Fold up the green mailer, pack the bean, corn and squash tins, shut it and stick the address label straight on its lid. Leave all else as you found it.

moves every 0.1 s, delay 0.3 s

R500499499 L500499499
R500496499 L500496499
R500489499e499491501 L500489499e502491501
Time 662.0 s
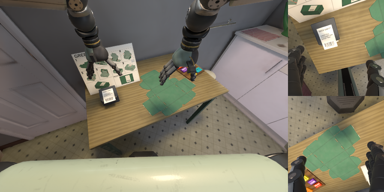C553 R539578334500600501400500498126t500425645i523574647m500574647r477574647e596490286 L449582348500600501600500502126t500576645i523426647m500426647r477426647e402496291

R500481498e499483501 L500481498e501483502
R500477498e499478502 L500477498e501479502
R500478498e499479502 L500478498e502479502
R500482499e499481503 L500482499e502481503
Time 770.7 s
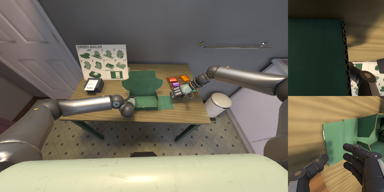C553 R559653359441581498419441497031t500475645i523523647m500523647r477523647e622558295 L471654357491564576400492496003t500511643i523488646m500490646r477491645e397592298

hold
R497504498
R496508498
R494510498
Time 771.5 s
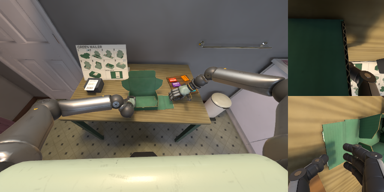C553 R557656359441581497419441497031t500475645i523523647m500523647r477523647e621559296 L471654357491564576400492496003t500511643i523488646m500490646r477491645e397591298

R492500498
R492494498501501504500e501498500
R494487498502501509500e507499493
R495481498502502514500t500502500
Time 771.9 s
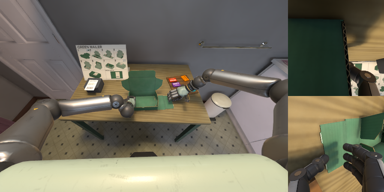C553 R555658359441581499419441497030t500476644i523523647m500523647r477523647e620561296 L471654357491564576400491496003t500511643i523489646m500490646r477491645e397591298

R493477497503504517500t500504500
R487477497504505520500t500507499
R481479497504504521500t500509499
R473484496502503518500t500510499 Li500511496m500512495r500508497
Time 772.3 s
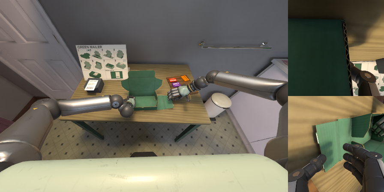C553 R554653359431572503428431498036t500469646i523523647m500523647r477523647e624561292 L470655357491564576400491495003t500511643i523489645m500490645r477492645e396591298

R466493496501502513500t500509499
R466502497
R471508497500500501500t500497502 L504500499
R479511497500499498500t500493503
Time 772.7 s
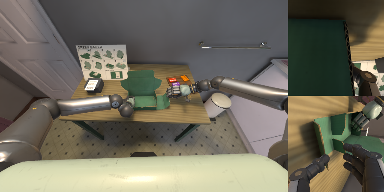C553 R545644359415552511448415498024t500482643i523523647m500523647r477523647e629567285 L470654358491564576401491495003t500513644i523490646m500491645r477492645e396591299

R488512498499499495500t500490503
R500510499498498491500t500488503
R507503500499497488500t500490502
R514502500500498486500t500492502
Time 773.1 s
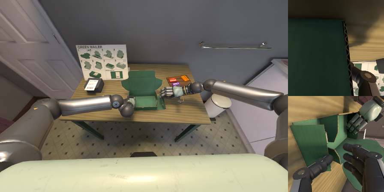C553 R536648358416554510445416499024t500481644i523523647m500523647r477523647e625569288 L471655357491564576400491495003t500512644i523489646m500491646r477492645e397591298

R516504499500499487500t500494501
R515507500501501489500
R512510501502502491500e499494502
R508511500503502491500t500499500e498495504
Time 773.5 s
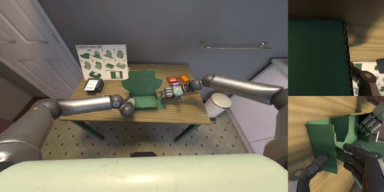C553 R541650358428569507431428498033t500473646i523523647m500523647r477523647e624564291 L471655357491564576400491495003t500512644i523489646m500491646r477492645e397591298

R504508500503502492500t500503499
R502504500502502495500t500504499
hold
R499499499
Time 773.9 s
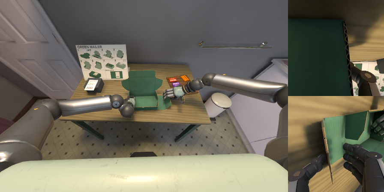C553 R545655359437577511422437497034t500471646i523523647m500523647r477523647e624562291 L471654357491564576400492496003t500512643i523489646m500491646r477492645e397591298

hold
Rt500502500i500498500m500498500r500498500
Rt500505500i500495500m500495500r500495500
Rt500505500i500495500
Rt500505500i500495500m500495500r500495500
Rt500505500i500495500m500495500r500495500
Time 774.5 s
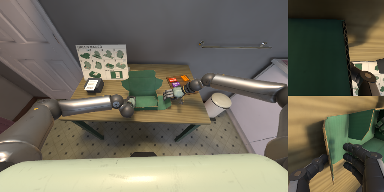C553 R546655359439578512421438498031t500474645i523523647m500523647r477523647e624562291 L471654357491564576400492496003t500512643i523489646m500491646r477492645e397591298

R499499498t500499500i500495500m500495500r500495500
Rt500499500i500495500m500495500r500495500
Ri500494500m500495500r500495500
Ri500494500m500495500r500495500
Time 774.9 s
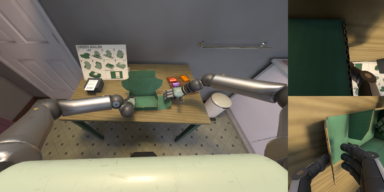C553 R546655359439578512421438498020t500479645i523518647m500517647r477517647e624562291 L471654357491564576400492496003t500512643i523489646m500491646r477492645e397591298

R499499499i500494500m500495500r500495500
R498497498500500499500i500494500m500494500r500495500
R495490498500500497500i500494500m500494500r500495500
R491482499500500496500t500501500i500499500m500499500r500499500
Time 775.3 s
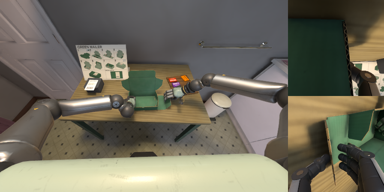C553 R546655359439578512421438498016t500478645i523511647m500512647r477512647e624562291 L471654357491564576400492496003t500512643i523489646m500491646r477492645e397591298

R487479499501500495500t500508497i500497498m500498498r500497498
R485479499501500494500t500518493i500493496m500494496r500493496 Li500512494
R483481498500500493500t500527488i500488494m500489494r500489494
R481482498500500493500t500520491i500492496m500492496r500491496
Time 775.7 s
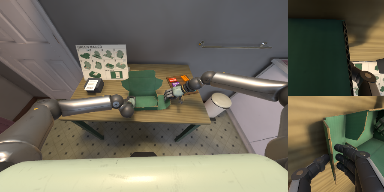C553 R543650358442581513419442498011t500478645i523506647m500506647r477507647e624559292 L471654357491564576400491496003t500512643i523489646m500491646r477492645e397591298

R479485498500500493500t500519491i500493496m500491496r500489495
R477487498500500493500t500519491i500492496m500490496r500488495
R476490499500500493500
R477494498500500493500t500520490r500487494
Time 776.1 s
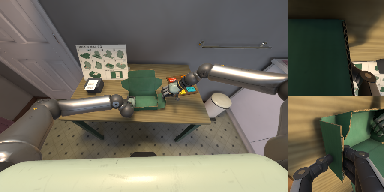C553 R536643358451586513413450498001t500485643i523501644m500504645r477505645e620555297 L471654357491564576400492496003t500512643i523489645m500491646r477492645e397591298

R479496498500500493500t500521490i500491496m500489495e477491520
R483499499500500494500
R490501499i500490495m500488494r500485493
R496502499
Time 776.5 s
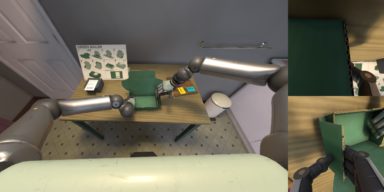C553 R528639358460591514408460498000t500485643i523501644m500503645r477505646e611551305 L471654357491564576400491496003t500512643i523489645m500491646r477492645e397591298

hold
hold
Rt500516493i500493497m500491496r500489495
Rt500506498i500497499m500497499r500496499
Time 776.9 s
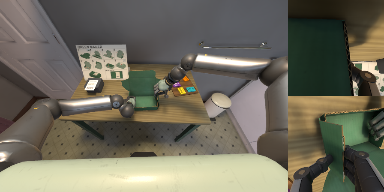C553 R525638358465593514407465497000t500486643i523501644m500503645r477505646e609550308 L471654357491564576400491496003t500512643i523489645m500491646r477492645e397591298

Rt500499500i500501500m500501500r500501500
hold
R500502499i500501499m500500499r500500499
Rt500499500m500500499r500500499
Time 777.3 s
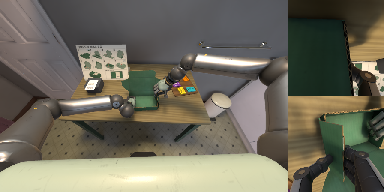C553 R524638358464592514407464497002t500484643i523502645m500504646r477507646e608550308 L471654357491564576400491496003t500512643i523489645m500491646r477492645e397591298

Rt500497500i500503499m500502499r500502499
R500501499500500500500t500491501i500510501m500510500r500509500
Rt500484502i500516501m500519501r500515500
Rt500478502i500521502m500523501r500518500
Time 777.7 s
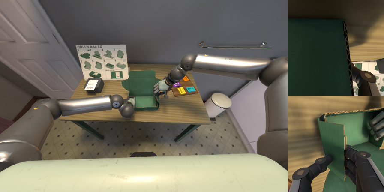C553 R524639358464592513407464498005t500484643i523504645m500506645r477508646e609550307 L471654357491564576400491496003t500512643i523489645m500491646r477492645e397591298

Rt500475501i500520501m500518501r500522499
Rt500474499i500517501m500513500r500515500
Rt500479498m500508500
Rt500485498i500506500r500502500
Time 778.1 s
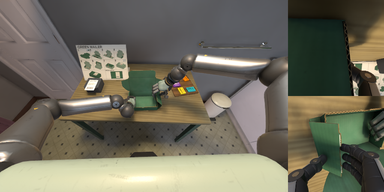C553 R524639358464593513407464498038t500468644i523520646m500524646r477523646e608550307 L471654357491564576400491496003t500512643i523489645m500491646r477492645e397591298

Rt500492499r500500501
Rt500498500
Rt500503501
Rt500507502
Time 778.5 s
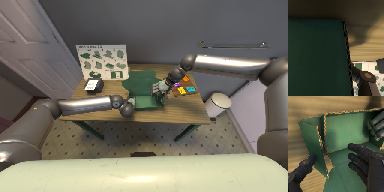C553 R524639358464592513407464498072t500445643i523534646m500534646r477535646e609550307 L471654357491564576400491496003t500512643i523489645m500491646r477492645e397591298

Rt500509502
Rt500510502
Rt500510501 Li500511495m500513494
Rt500509501
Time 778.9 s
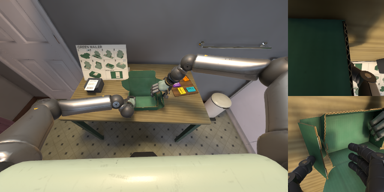C553 R524639358464592513407464498070t500447644i523534646m500534646r477534647e609550307 L471654357491564576400491496003t500512643i523489645m500491646r477492645e397591298

Rt500508500
Rt500506500
hold
Rt500503500
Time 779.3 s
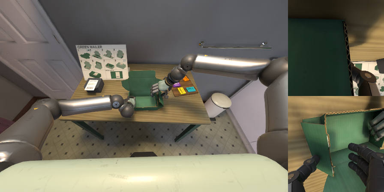C553 R524639358464592513407464498059t500457645i523534646m500535646r477534647e609550307 L471654357491564576400491496003t500512643i523489645m500491646r477492645e397591298

hold
Rt500501500
hold
R500499499500500501500t500499500
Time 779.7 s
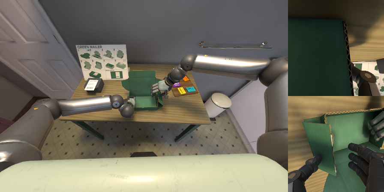C553 R524639358464592513407464498056t500460645i523534646m500535646r477534647e609550307 L471654357491564576400491496003t500512643i523489645m500491646r477492645e397591298

R501498499500500503500
R507494499501500506500
R514490500502500509500
R521487500502500512500t500499500
R526486500502500514500t500498500
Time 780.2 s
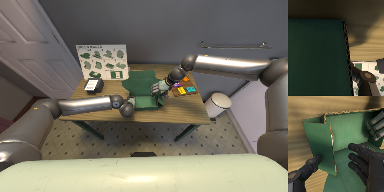C553 R525638358462591513408462498057t500460645i523534646m500535646r477534647e612551305 L471654357491564576400492496003t500512643i523489645m500491646r477492645e397591298

R532489500501500515500t500499500
R537493500500500515500t500500499
R541502501501500515500t500502500
R540513501502501514500e517509473
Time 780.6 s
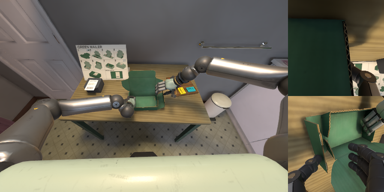C553 R534633358446583516416446497058t500459645i523534646m500535646r477534647e625553292 L471654357491564576400491496003t500512643i523489645m500491646r477492645e397591298

R529525500501501513500t500503500
R515531500500500511500t500503500
R503529500500500509500t500503500 Li500511496r500509495
R495521500500500508500
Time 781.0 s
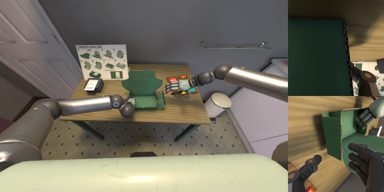C553 R549635359431571517428431496057t500460645i523534646m500535646r477534647e632556282 L471655357491564576400491496003t500512643i523489645m500491646r477492645e397591298

R481509498500500507500
R470497497500500505500
R466490497500500503500
R468487498501501502500
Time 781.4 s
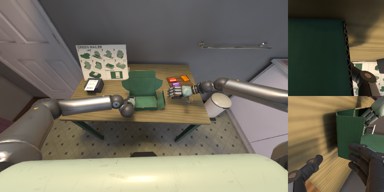C553 R552647359422560517439421496054t500463645i523534646m500535646r477534647e631564281 L471655357491564576400491496003t500512643i523489646m500491646r477492645e397591298

R470491498
R471496498502502500500
R471499498503502499500i500501501e493503509
R474501497504503496500e493501510
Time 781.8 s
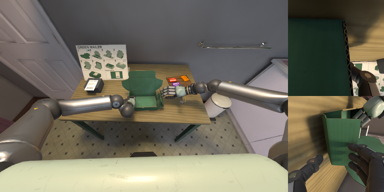C553 R538644358418555518444417496054t500463645i523534646m500535646r477534647e629567284 L471655357491564576400491496003t500511643i523489646m500490646r477491645e397591298

R476504498505504489500
R479509497505504483500
R485510498504504481500i500496499
R490510498503504483500i500494499
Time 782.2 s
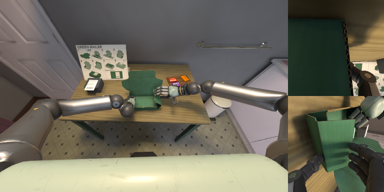C553 R526644358422558524440420494053t500464645i523537647m500535646r477534647e626567288 L471654357491564576400491496003t500511643i523489646m500490646r477491645e397591298

R495507498502502491500i500492498
R497505498500500497500t500496501i500492498
Rt500495502i500491499
Ri500490499
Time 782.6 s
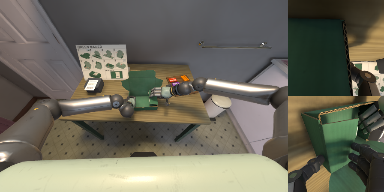C553 R522646359438572531423437494050t500467644i523540647m500535646r477534647e622565294 L471654357491564576400491496003t500511643i523489646m500490646r477491645e397591298

Rt500497502i500497500m500499501r500498500
R500506499500501500500t500498501i500499500m500495501r500494500
R502507499501502499500i500500499m500492501r500491500
R502507499505504498500m500489500r500489500
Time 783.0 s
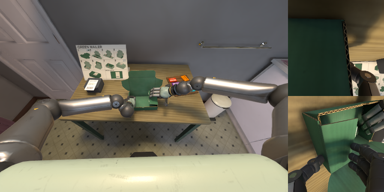C553 R522646359441574532421439494051t500466644i523539647m500535646r477534647e621565295 L471654357491564576400491496003t500511643i523489646m500490646r477492645e397591298

R501506499508507497500m500488500r500493500
R500505498510509496500t500506499i500497500m500498499r500499499
R499506498511509494500r500502499
R499506498512509493500t500508499i500496500m500501499r500500499
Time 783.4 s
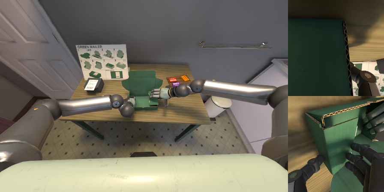C553 R522649358446574541418442495043t500465645i523539646m500526647r477524647e622567293 L471654357491564576400492496003t500511643i523489646m500490646r477491645e397592298

R498505498512509493500i500496500m500497499e493511504
R499504498512508493500i500495500m500497499e491511505
R499505498512506493500i500495500r500498500
R499505499511505493500t500502500i500495500m500498500r500498500
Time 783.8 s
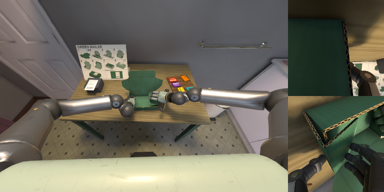C553 R523651358458570557413450497038t500471644i523537646m500527647r477525646e621570293 L471654357491564576400491496003t500511643i523489646m500490646r477491645e397591298

R500504499509504494500t500502500m500498500r500498500
R500503500507503494500t500503500i500497500m500498500r500498500
R500503500506503494500t500505500m500497500r500497500
R500502500504502496500t500505500i500497500m500496500r500497500
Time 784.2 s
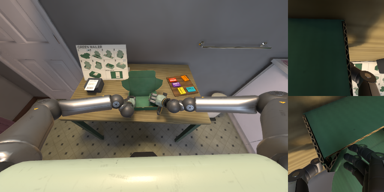C553 R523653358471563572408461498033t500474644i523532646m500524646r477523646e618576294 L471654357491564576400492496003t500511643i523489646m500490646r477491645e397591298

Rt500506499i500496500m500496500r500496500
Rt500507498i500495499m500495499r500496499 Li500512495m500514493r500509496
Rt500508498i500495499m500494499r500496499
Rt500508498i500495499m500493498r500496499
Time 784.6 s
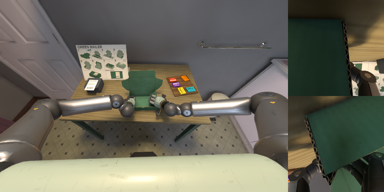C553 R523653358476561576406466498028t500477644i523531646m500522646r477520646e616578296 L471654357491564576400492496003t500511643i523489646m500490646r477491645e397591298

Rt500509498r500496500
Rt500510498i500496500m500493499r500496500
Rt500510497i500496500m500492498
Rt500511496i500495500m500491498r500496499
